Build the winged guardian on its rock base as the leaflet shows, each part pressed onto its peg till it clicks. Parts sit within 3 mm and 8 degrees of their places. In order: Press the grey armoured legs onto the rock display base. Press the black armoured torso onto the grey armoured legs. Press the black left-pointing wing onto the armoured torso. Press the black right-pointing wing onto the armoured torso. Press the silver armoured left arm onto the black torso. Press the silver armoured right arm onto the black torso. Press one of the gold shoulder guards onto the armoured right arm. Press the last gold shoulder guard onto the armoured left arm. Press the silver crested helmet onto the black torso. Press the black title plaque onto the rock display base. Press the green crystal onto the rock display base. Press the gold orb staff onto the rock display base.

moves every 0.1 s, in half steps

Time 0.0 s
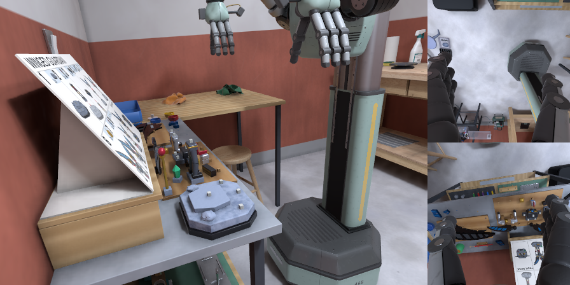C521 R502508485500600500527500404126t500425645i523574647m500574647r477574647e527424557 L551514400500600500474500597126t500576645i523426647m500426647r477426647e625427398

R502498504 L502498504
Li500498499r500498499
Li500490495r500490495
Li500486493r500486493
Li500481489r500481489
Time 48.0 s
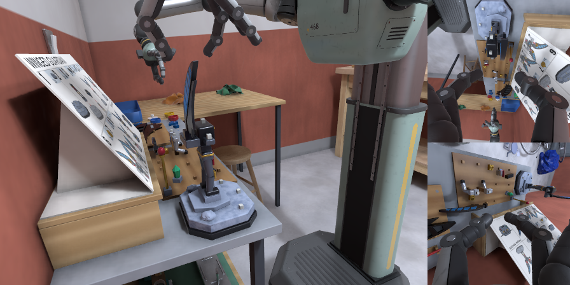C521 R448527490533569436533428439017t500482645i523602630m500516647r477602630e500459548 L488503352491592539405503470047t500533645i523398630m500468647r477398630e573433331

R487538491505538454500e468530453 L550466440515476509500
R488538492503536454500e470538452 L555486433516472510500
R488540492503536454500e473544460 L556506430517472512500
R486540493505538454500e476548462 L555522433517472512500
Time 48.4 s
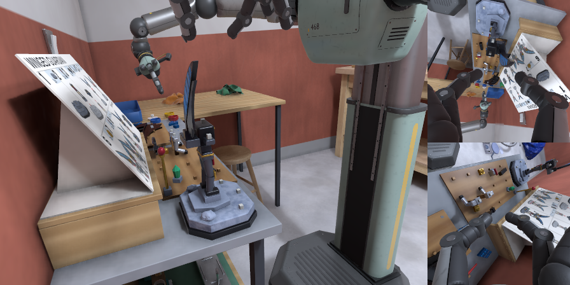C521 R444536488537559428488426433019t500481645i523602629m500517646r477602629e494467539 L499499338475586545412500452048t500533645i523398629m500468647r477398629e593440318

R487540495505538454500e478554462 L550534442516474510500
R487540495505538454500e485554472 L545540449515478509500
R487540495505536454500 L537542457512482508500
R487540495503536454500 L532538464510484507500
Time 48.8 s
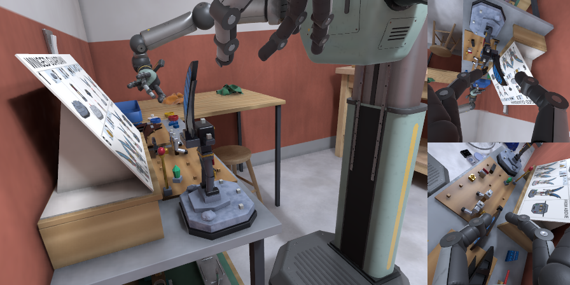C521 R441544486536549421446442439019t500481645i523603629m500517646r477603629e491477533 L508507327461578549422500438048t500533645i523398629m500468647r477398629e611454310

R488542492504538456500e495560478 L525534473507486506500
R488542492506538455500e498558481 L518526481504490505500
R489540494504536456500 L515516489
R490540492503534459500 L508510494503498501500
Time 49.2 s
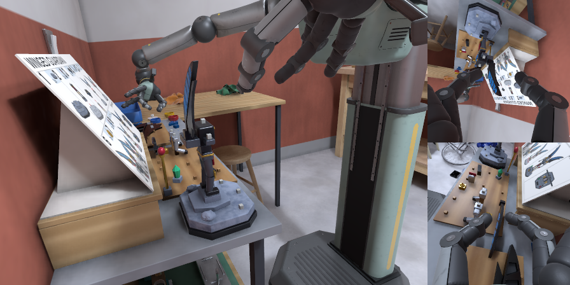C521 R437553484529542414416468457019t500481645i523603629m500517646r477603629e490490528 L512513322455575548427500432048t500533645i523398629m500468647r477398629e618462309

R490536492502532462500 L504504498
R492532493503526468500
R498526490502520475500
R500522491502516481500e504522489
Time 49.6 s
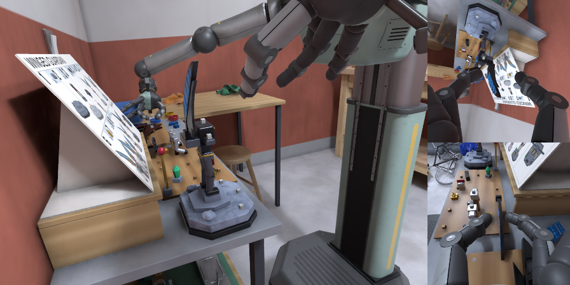C521 R435561482521537410404492474019t500481645i523603629m500517646r477603629e491499523 L512514321454574549427501431048t500533645i523398629m500468647r477398629e619462308

R502516490e505514496 L503498501
R504512494501502497500
hold
R502500499
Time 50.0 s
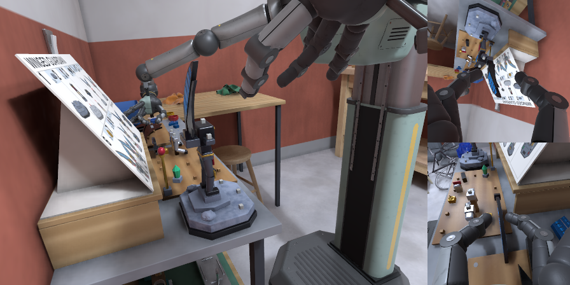C521 R435564480520537409403497478019t500481645i523603629m500517646r477603629e491501522 L512514321454574549427501431048t500533645i523398629m500468647r477398629e619462308

hold
hold
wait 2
L502498504
R503498503
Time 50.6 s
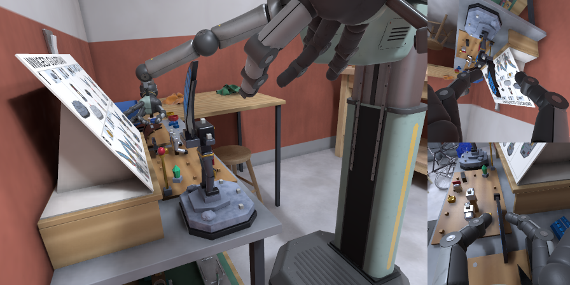C521 R434564480520537409403497478019t500481645i523603629m500517646r477603629e491501522 L512514321454574549427501431048t500533645i523398629m500468647r477398629e619462308

hold
hold
hold
R505500498
R506504493
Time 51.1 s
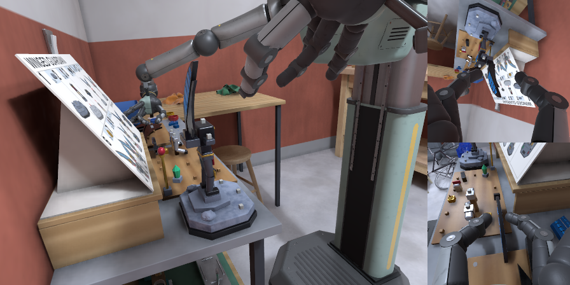C521 R435564480520537409403497478019t500481645i523603629m500517646r477603629e491501522 L512514321454574549427501431048t500533645i523398629m500468647r477398629e619462308

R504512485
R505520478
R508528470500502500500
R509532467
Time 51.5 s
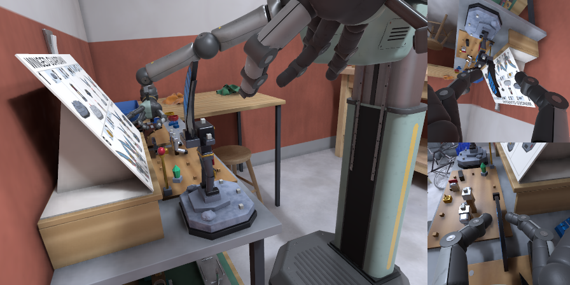C521 R435569476519537409403497478019t500481645i523603629m500517646r477603629e492504518 L512514321454574549427501431048t500533645i523398629m500468647r477398629e619462308

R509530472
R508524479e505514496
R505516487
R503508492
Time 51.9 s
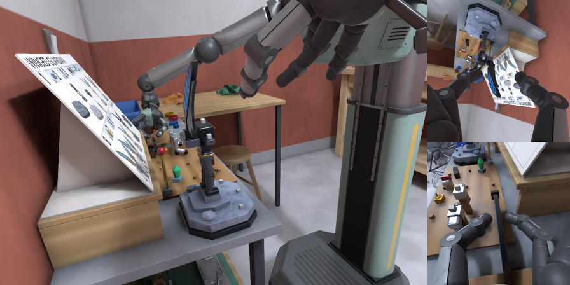C521 R436574470519537409402497478019t500481645i523603629m500517646r477603629e493508516 L512514321454574549427501431048t500533645i523398629m500468647r477398629e619462308

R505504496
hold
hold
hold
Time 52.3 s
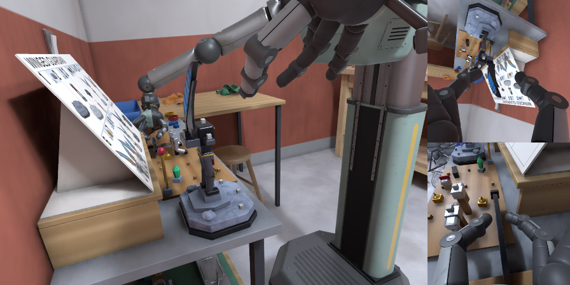C521 R436575470519537409402497478019t500481645i523603629m500517646r477603629e493508516 L512514321454574549427501431048t500533645i523398629m500468647r477398629e619462308

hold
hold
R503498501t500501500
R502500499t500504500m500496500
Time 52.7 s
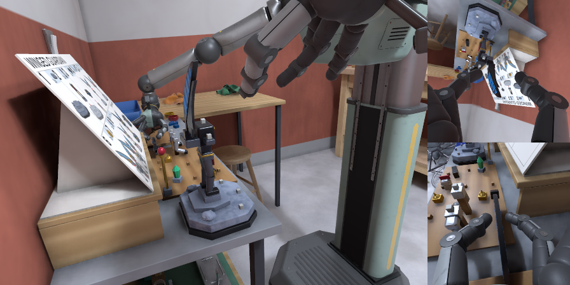C521 R436575470519537409402497478019t500481645i523603629m500517646r477603629e493508516 L512514321454574549427501431048t500533645i523398629m500468647r477398629e619462308

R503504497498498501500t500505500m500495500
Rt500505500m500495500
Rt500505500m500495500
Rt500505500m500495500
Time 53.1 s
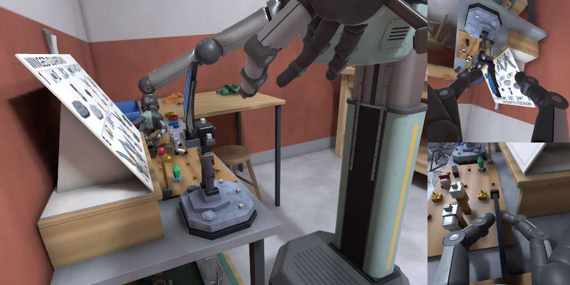C521 R436576469520537409403497477008t500486645i523603629m500512647r477603629e493509515 L512514321454574549427501431048t500533645i523398629m500468647r477398629e619462308

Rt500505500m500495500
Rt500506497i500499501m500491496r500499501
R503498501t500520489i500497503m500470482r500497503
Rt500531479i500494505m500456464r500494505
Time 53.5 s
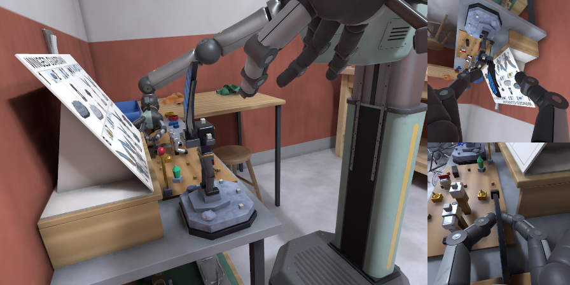C521 R436576469520537409403496478002t500489645i523602630m500509646r477602630e493509515 L512514321454574549427501431048t500533645i523398629m500468647r477398629e619462308

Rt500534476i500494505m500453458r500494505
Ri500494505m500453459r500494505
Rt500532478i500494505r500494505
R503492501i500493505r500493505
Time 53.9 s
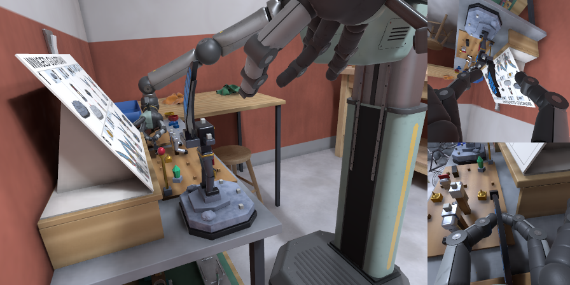C521 R436576469520537409403496478000t500491643i523595636m500509646r477595636e493509515 L512514321454574549427501431048t500533644i523398629m500468647r477398629e619462308

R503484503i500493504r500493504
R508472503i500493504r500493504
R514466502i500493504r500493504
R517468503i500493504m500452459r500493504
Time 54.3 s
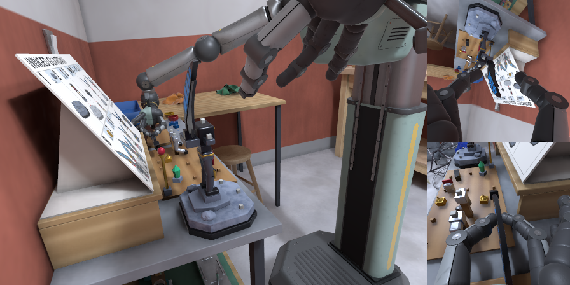C521 R437571469519537409403496478000t500491643i523586641m500509646r477586641e492506517 L512514321454574549427501431048t500533645i523398629m500468647r477398629e619462308

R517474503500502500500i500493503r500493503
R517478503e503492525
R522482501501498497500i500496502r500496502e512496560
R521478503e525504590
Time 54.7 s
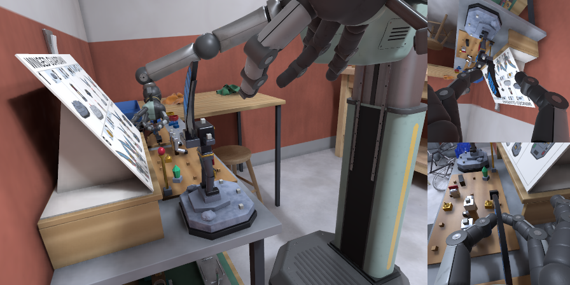C521 R440567470519537409402497478000t500491643i523579644m500509646r477579644e493504523 L512514321454574549427501431048t500533644i523398629m500468647r477398629e619462308

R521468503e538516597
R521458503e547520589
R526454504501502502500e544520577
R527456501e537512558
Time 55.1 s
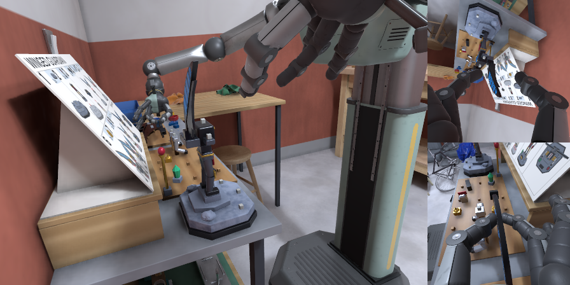C521 R444560471519538410403497478000t500491643i523578645m500509646r477578645e502508543 L512514322454574549427500431048t500533645i523398629m500468647r477398629e619462308

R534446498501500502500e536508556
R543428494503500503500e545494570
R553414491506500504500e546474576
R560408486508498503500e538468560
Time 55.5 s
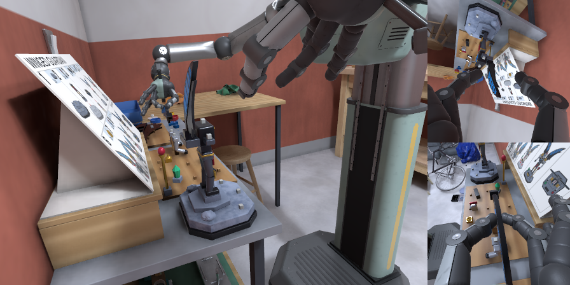C521 R452546470518542411402496478000t500491643i523577645m500509646r477577645e512507559 L512514322454574549427501432048t500533645i523398629m500468647r477398629e619462308

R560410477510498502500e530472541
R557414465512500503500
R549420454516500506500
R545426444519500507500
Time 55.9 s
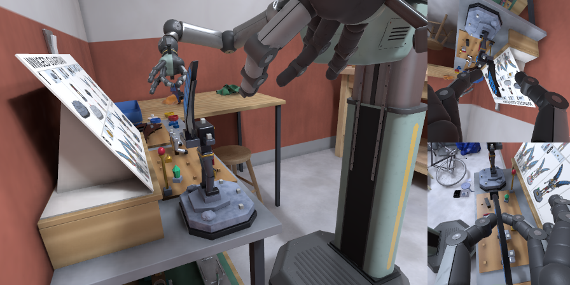C521 R464528464516552416403494478000t500491643i523577645m500509646r477577645e515501565 L512514322454574549427500431048t500533645i523398629m500468647r477398629e619462308

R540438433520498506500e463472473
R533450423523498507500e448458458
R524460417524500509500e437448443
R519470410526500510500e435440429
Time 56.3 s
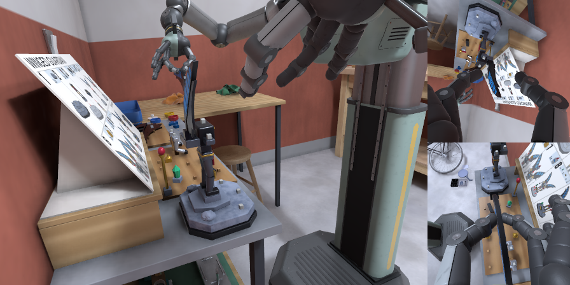C521 R472517448513566426403492477000t500491643i523577645m500509646r477577645e505493557 L512514322454574549427501431048t500533645i523398629m500468647r477398629e619462308

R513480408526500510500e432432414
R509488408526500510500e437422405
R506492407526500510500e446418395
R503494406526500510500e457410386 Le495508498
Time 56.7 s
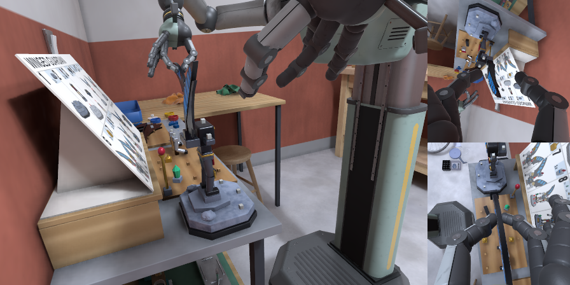C521 R474515427507581441404490475000t500491643i523577645m500509646r477577645e492476536 L512514321454574549427501431048t500533645i523398629m500468647r477398629e619462308

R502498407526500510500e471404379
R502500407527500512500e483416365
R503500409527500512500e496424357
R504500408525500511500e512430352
